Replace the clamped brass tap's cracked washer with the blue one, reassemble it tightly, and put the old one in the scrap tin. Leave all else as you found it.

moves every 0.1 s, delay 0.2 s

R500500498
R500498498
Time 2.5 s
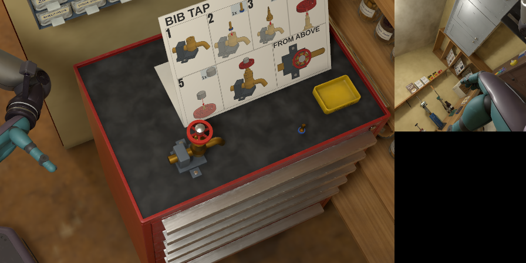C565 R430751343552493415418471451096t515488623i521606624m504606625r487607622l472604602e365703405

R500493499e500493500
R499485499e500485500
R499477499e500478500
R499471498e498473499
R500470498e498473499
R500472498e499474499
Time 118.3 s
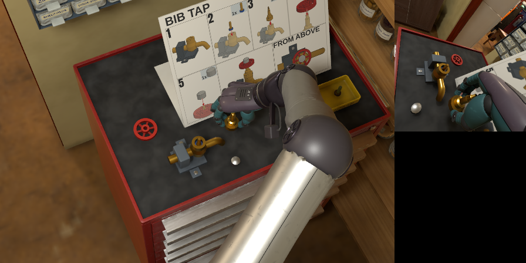C565 R530802397500600501400500506026t515526624i524567626m506566625r490541557l478542551e549691334

R463481476499444500500
R468488479499452500500
R476496485499465500500
R484501490499477500500
R492504494499488500500
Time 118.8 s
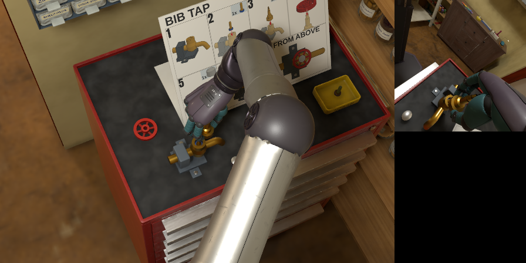C565 R515794388500600500426500433026t515526624i524567626m506566625r490542556l478542551e535689340

R497505497
hold
hold
hold
hold
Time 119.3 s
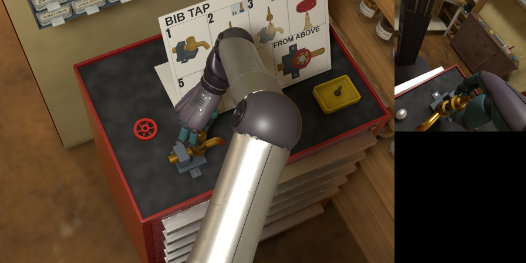C565 R513796387500600499433499425026t515526624i524567626m506566625r490542556l478542551e533691341

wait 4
R501500498i497487496r500501499
R501501498
R501503499
R501504499
R501505499
hold
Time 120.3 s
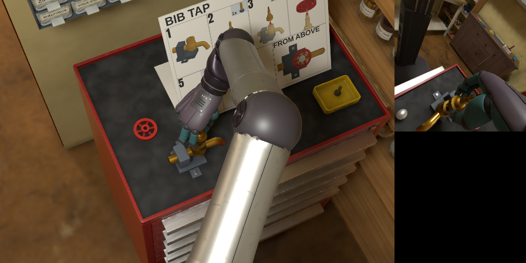C565 R513797387500600499433499425026t515526624i523567625m506566625r490543556l478542551e533692341

R500502499
hold
hold
hold
R500500498
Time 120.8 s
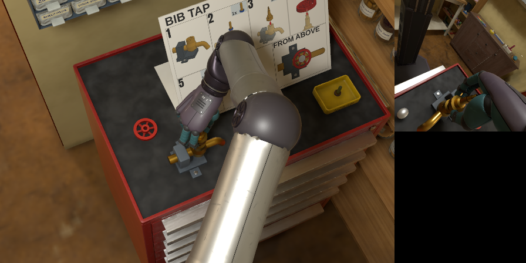C565 R513799387500600499433500425026t515526624i523567625m506566625r490543556l478542551e533693342

R500502498
R499505498
R499507499
R499508499
R500507499
R500505499
R500503499
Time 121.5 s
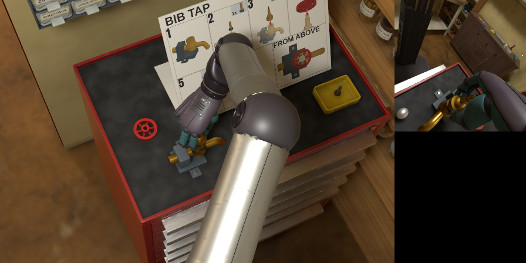C565 R513802387500600499433499425026t515526624i523567625m506566625r490543556l478542551e533695343

hold
hold
R500501499501512500500
R500501499501525500500
R500501499501543500500
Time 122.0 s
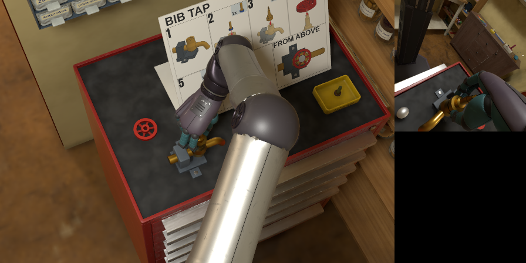C565 R513802387500600499433499426026t515525624i523566625m506565625r490543556l478542551e534695342

R500501499500556500500
R500501499500564500500e525472475
R501501499500567500500
R501501499500568500500m501492497
R501501500500567501500
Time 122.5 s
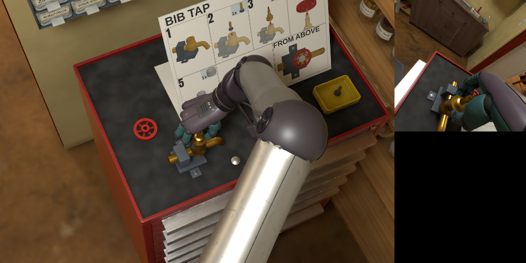C565 R513803387500600500401500490026t515525624i523566625m506565625r490543556l478542551e544684333

R501501499501565500500
R501501499500562500500
R501502497500559499500
R501501497499557500500e548534476
R501500497500558500500e535538488
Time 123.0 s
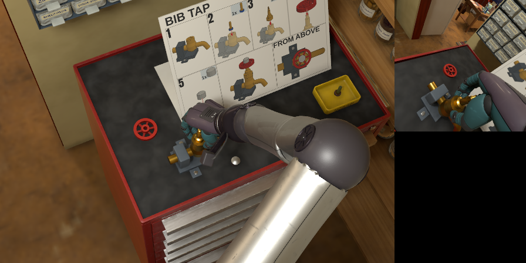C565 R513803388500600500437500578026t515524624i523565625m507565625r490543556l478542551e558680321

R501501498500562500500
R501500498501566500500e497533520
R501500498501567500500
R500500498500567499500e473527537
R500500498500567499500
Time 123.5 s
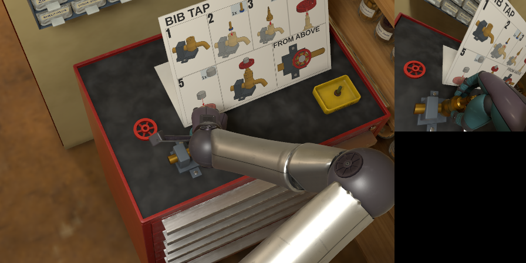C565 R513803387499600500526500597026t514525624i523566625m507565625r490543556l478542551e564695323

R500500498500568499500e466529536
R500500498500568499500
R500500498499568500500
R500500498499568500500t505522494i499489497e475531521
R500500498499568500500e476527518
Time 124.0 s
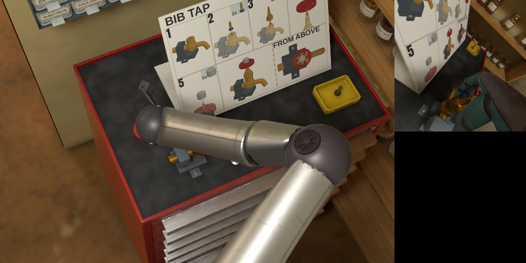C565 R514803387500600501596500527026t513525624i523565625m507565625r490543556l478542551e550706337

R500500498499567500500e477518515
R499500498499563500500e477507513
R499500499500553500500
R500500499500538500500t505523494
R500500499500520500500
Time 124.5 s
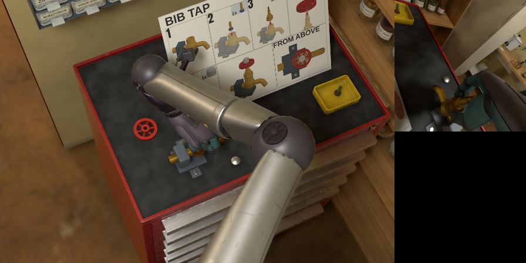C565 R513803387500600500575500433026t514525624i524566625m507565625r490543556l478542551e541713343

R500500499500508500500t503514497i499493498m499495499
R501501500500503500500t500502500i500499500m500499500
Rt500498500i500502500m500502500
Rt500496500i500504500m501504500
Rt501494500i500507500m500507500r500499501l500499501
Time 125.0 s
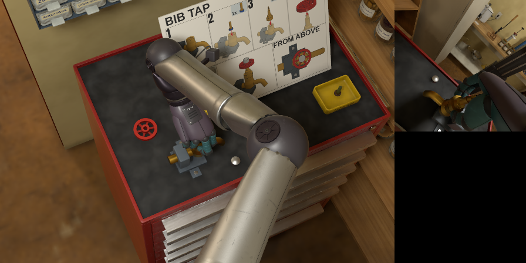C565 R513803387500600500555500417028t514524625i524567626m507566625r490543556l478542551e541715344

R500500499i500507500m500508500r500499502
Rt501498500i500504500m499505500r500498506l501498505
Rm500501500r500499505l501499504
R500499499500496500500t500501500m500499500l501499506
R500499499500485500500m500499500r500500502
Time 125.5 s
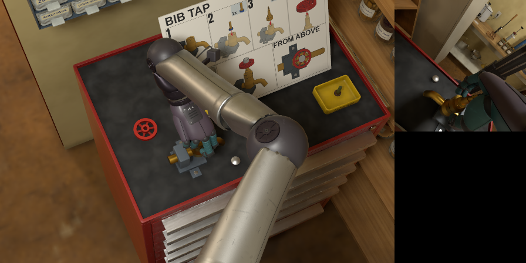C565 R513803387500600500555500416041t515519625i524574626m507575625r490541560l478540554e541715344

R500499499500470500500r500500502l500499504
R500499499500454500500r500500502l500500502
R500499499501442500500r500500502l500500501
R500499498501436500500r500500502
R500499498500434500500e514472487
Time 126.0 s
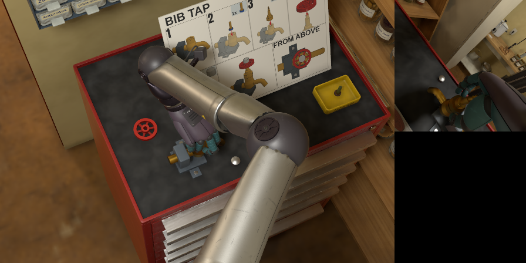C565 R513803387500600500584500445040t515519625i524574626m506574625r490541564l478539559e541709343

R500499498500434499500r500500502
R500499499500434499500
R500499499501433500500e526474475
R500499498500433500500
R500499498500433500500e534479466
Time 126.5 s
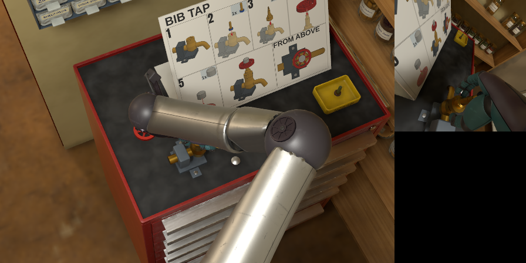C565 R513803387500600500590500543040t515519625i524574626m506574625r490541566l478539559e549696335

R500499498500434500500
R500499499501434501500
R500499499501434501500e518482472
R501499499501434501500
R501499500501433501500
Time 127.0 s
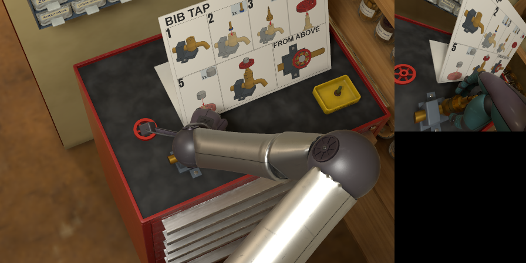C565 R513803387501600499509501600040t515519625i524574626m506574625r490541566l478539559e561686321

R501498500500433501500
R501498500500433501500e480498517
R501498499499434501500
R501499499499434500500
R501499500499434500500
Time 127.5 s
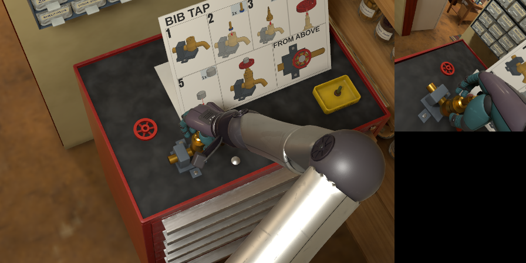C565 R513803387501600501418500558040t515519625i524574626m506574625r490541566l478539559e555682324

R502499501500434500500
R501499501500434500500
R500499501499438500500t500505500i500494500m500495500
R499499501499449500500
R499499501499463500500t500505500i500494500m500495500
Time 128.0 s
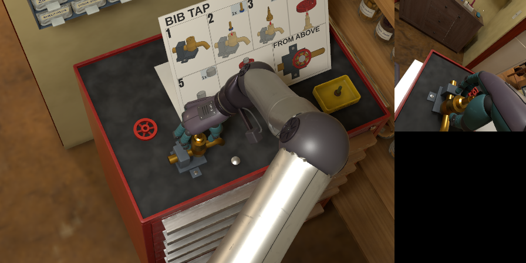C565 R514803387500600501408500460040t515519625i524574626m506574625r490541566l478539559e546694337

R499499501500479499500t500505500i500494500m500495500
R499499500500491499500t500500499i500494500m500495500
Rt500502499i499498499m500498499
Rt500511497i499496498m500495497r500500498l501500499
Rt501520495i498493497m499493496r500500497l501500497
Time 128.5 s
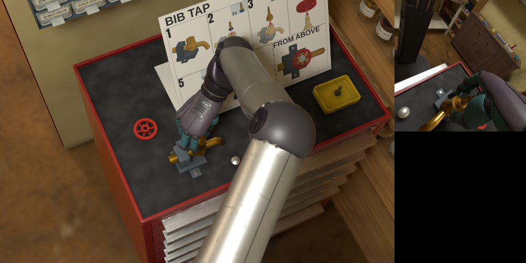C565 R513803387500600500434500425029t515523624i524566626m506568626r490541566l478539559e540698341

Rt501522494i499490497m499490496
Rr500500497
R499499499500504500500r500500497l501500498
R499499499500515500500l501500498
R499499499500530500500r500500497l500500498
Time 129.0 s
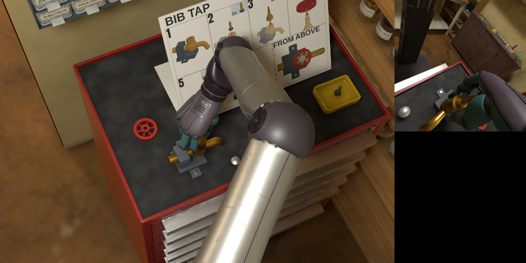C565 R514803387500600500434500425026t515526624i524566625m506568625r490540563l479539557e540698341

R499499499501546501500l500500498
R499499500501558501500
R500499500500565501500m500490497r500501497l500501498e526470471
R500499500500567500500
R500499500500567500500
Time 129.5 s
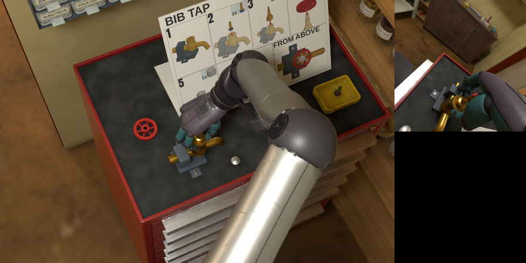C565 R513803387500600500403500476026t516526624i525566625m506568625r490540559l479540554e550690332

R500498500501567500500r500501498l500501499
R500499500501567500500
R501499500501567500500
R501499499501566499500r499502499l500501499
R501499499500566499500
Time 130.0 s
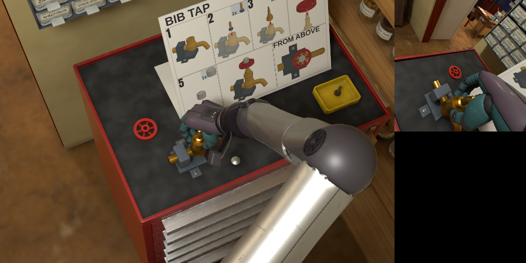C565 R513803387499600499430500572026t516526624i524565625m506567625r490542556l478541551e558681321

R501499499500566499500e509525507
R501498499500567499500
R501498499501567499500e482524530
R501498499501567499500
R501498498500567499500e469524535
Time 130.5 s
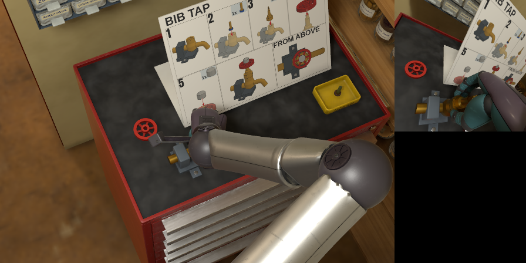C565 R513803387499600499526501597026t515526624i525565625m506567625r490543556l478542551e560690325

R501498498499567499500
R501498498499567499500e470529529
R501498498499566499500
R501498498499566499500
R501498498499566499500
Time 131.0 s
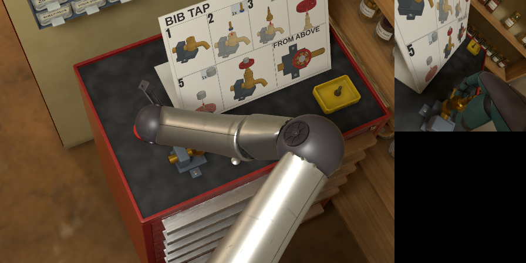C565 R513803387499600500596501526026t516526624i525565625m506567625r490543556l478542551e547702338

R500498498500567500500e487532512
R500498498500563500500
R500498497499552500500e494519505
R500498498499536500500e492504504
R500498498500519500500
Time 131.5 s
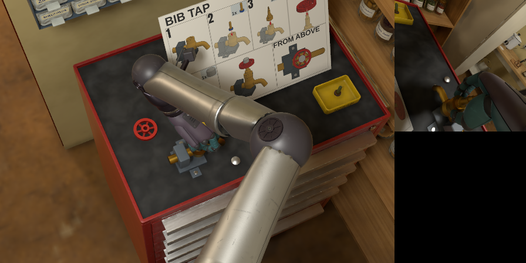C565 R513803387500600500574500432026t515526624i525565625m506567625r490543556l478542551e541714343

Rt500513497i499495499m500494498
R499499498t500502500i500499500m500499500
R499499498500500500500t500498500i500502500m500502500
Rt500497500i500504500m500504500
Rt500495500i500507500m500506500r500499501l500499501
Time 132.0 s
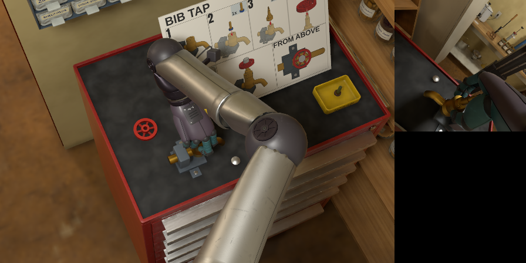C565 R514803387500600500555500416028t516524624i525566625m506568626r490543556l478542551e540714344

R500500499t499495500i499507500m500505500r500499502l501497503
Rt500497500r500498506l500499504
Rt500499500i499502500r500499504l501498504
Rr500499506l501499505
Rr500499505l501499504
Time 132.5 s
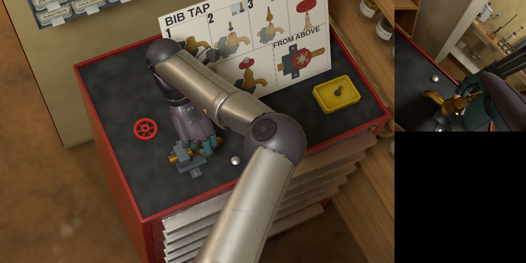C565 R513803387500600500555500416040t515519624i524574625m506574625r490541559l478540554e540714344

R500499499500491500500l501500504
R500499499500479500500l500500502
R500499499500462500500r500500501
R500499499501447500500
R500499499500438500500
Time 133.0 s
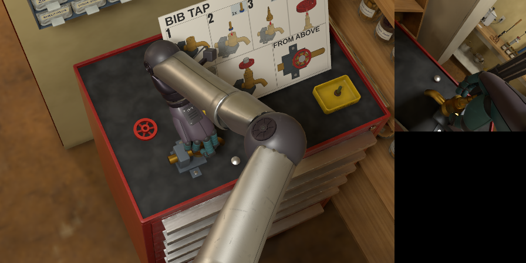C565 R513804387500600500563500423041t515519624i524575625m506574625r490540565l479539559e540713344

R500499499500434500500
R500499499500434500500e516472485
R500499498500434500500
R500499498501434500500
R500499498501433500500e530474472
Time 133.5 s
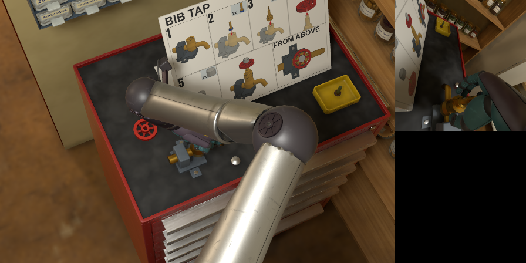C565 R513804387500600500599500513041t515519624i524575625m506574625r490540566l478539560e545698339

R500499498500433500500
R500499498500433500500e533480466
R500499499501434500500
R500499498501434501500e525484469
R501499498500434501500
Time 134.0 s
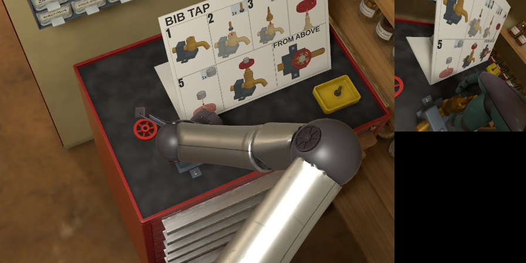C565 R513804387501600499539501592041t515519624i524575625m506574625r490540566l478539560e558688326

R501499499500433501500
R501499500501433501500
R501499500501434501500
R502498500500434501500e487508516
R502499499499434500500
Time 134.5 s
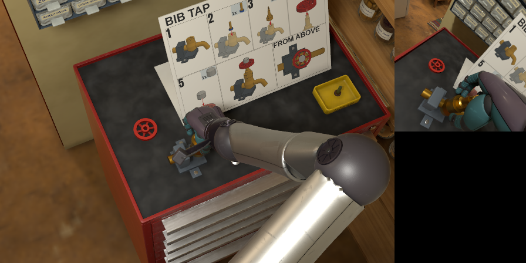C565 R513804387501600500440500580041t515519624i524575625m506574625r490540566l478539560e559682321

R501499500499434500500
R501499500499434500500
R501499501499434500500
R501499501499434500500t500504500i500497500m500496500
R500499501499443500500t500505500i500495500m500495500
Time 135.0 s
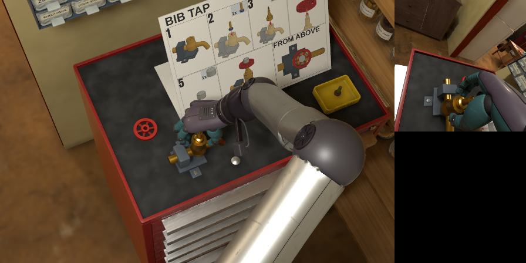C565 R513804387500600501401500490041t515519624i524575625m506574625r490540566l478539560e551691332

R499499501499455500500t500505500m500495500
R499499501500472500500t500505500i500495500m500495500
R499499500500486500500t500504500i500495500m500495500
Rt499499500m500494500
Ri500495500m500500499
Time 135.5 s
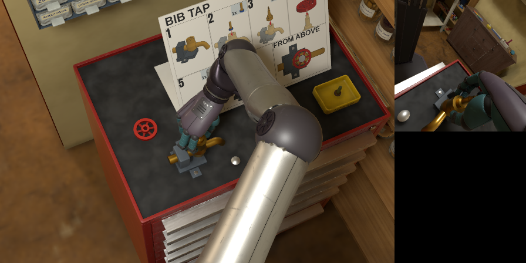C565 R514804387500600500432500426029t516524625i524568625m506569626r490540566l478539560e541699340

Rt499505499i500499500m500498499
Rt500515497i499496499m500494498r500500498l501500498
Rt501519495i499495498m500492497r500500497
Ri499493498m500491497l501501497
R499499499500509500500t500516496r500500497
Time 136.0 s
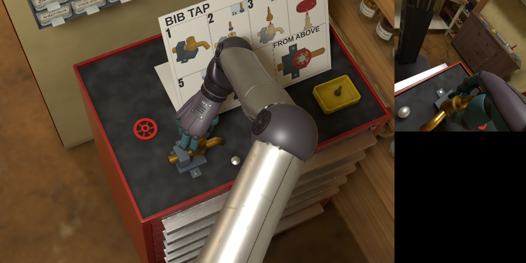C565 R514804387500600500434500425026t516525624i524566625m506567626r490540564l479539558e541700341

R499499499500521500500i499492498r500500497l501501497
R499499499500538500500i499493498
R499499499500553500500r500500497l500500498
R499499500501563500500t501516496l500500498e528471472
R500499500501566500500
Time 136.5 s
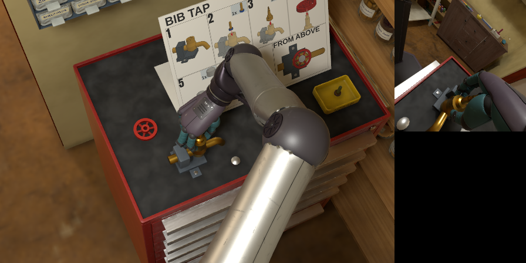C565 R513804387500600500410500457026t516526624i524566625m507567626r490540560l479540554e548695336

R500499500501567500500r500501498l500501498
R500499500501567500500
R500499500501567500500t501517495m499491497r500501498
R500499500501567500500t501520495i498492498m499490497r500501498l500501499
R501498500501567500500t501522493i498491497m499489496
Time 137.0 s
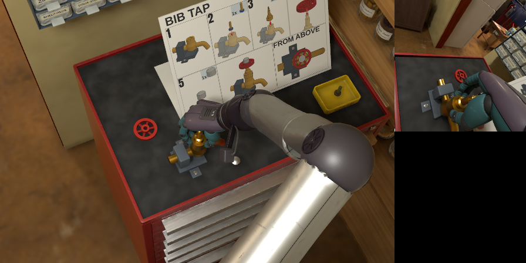C565 R513804387500600500417500556026t516525624i524565625m507566625r490541557l478541552e557683324

R501499499500566500500t501524493r500501499e515510492
R502499499500566499500r499501499
R502499499500567499500e497520515
R502498499500567499500
R502498499500567499500e475521532
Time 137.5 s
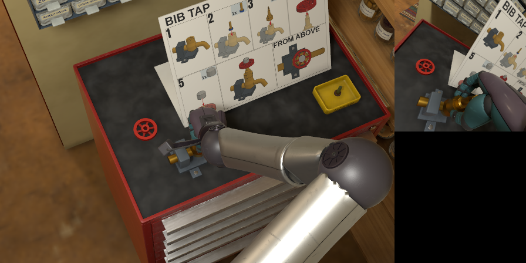C565 R513804387499600499505501600025t516526624i523565625m506566626r490542556l478542551e561686322

R502498499500567498500
R501498498500567498500e468525534
R501498498500566499500
R501498498500566499500
R501498498499566499500
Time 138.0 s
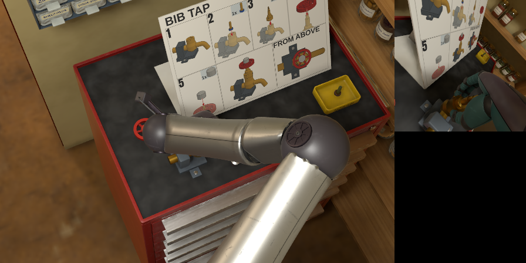C565 R513804388499600501589501546025t516526624i524565625m506567626r489543556l478542551e549696336

R501498498499567500500e481533518
R501498497499567500500
R500498497499566500500
R500498497499557500500
R500498498500545500500
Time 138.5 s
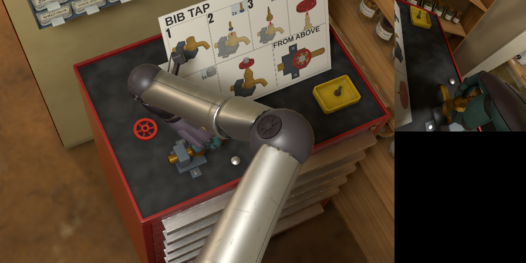C565 R513804387500600500585500447025t516526625i524565625m506567626r489543556l478542551e541710343

R500498498500527500500
Rt501519494i499492498m500490496
R499498498500503500500t500508498i500497499m500496498
R499499498500501500500t500499500i500501500m500501500
Rt500498500i500503500m500503500
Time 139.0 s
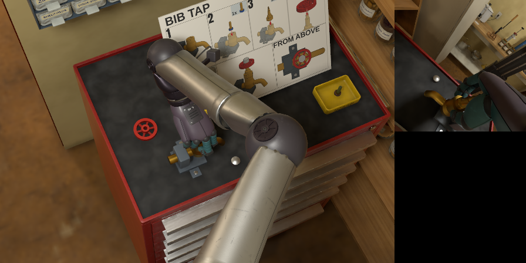C565 R514804387500600500555500416026t516525624i524565625m506567626r489543556l478542551e540714344

Rt500496500i500505500m500505500
Rt499495500i500508500m500507500r500500503l501498502
R500500499t499495500i500506501m500505500r500499503l501498503
Rt499498500r501498507l501498506
Rr500499504
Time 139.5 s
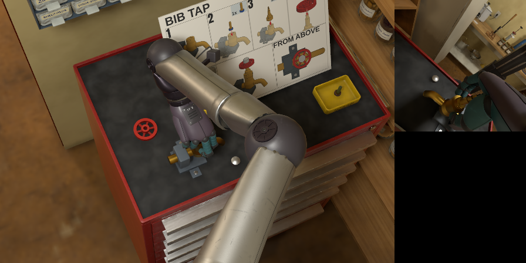C565 R513804387500600500554499416040t516519625i524573625m506574626r490542558l478540553e540714344

Rt500501500l500499503
R500500499501496500500r500500502l500500502
R500499499500486500500r500500502
R500499499500472500500r500500502l501500502
R500499499500456500500r500500502
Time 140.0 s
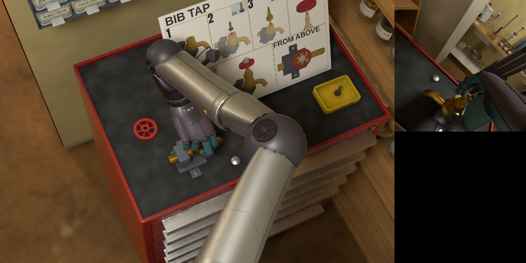C565 R513804387500600500559500420040t515519625i524574626m506574626r490541563l478539558e540714344

R500499499501445500500e505479495
R500499498500439500500
R500499498500437500500r500499501
R500499499500437500500
R500499499500437500500e521473481
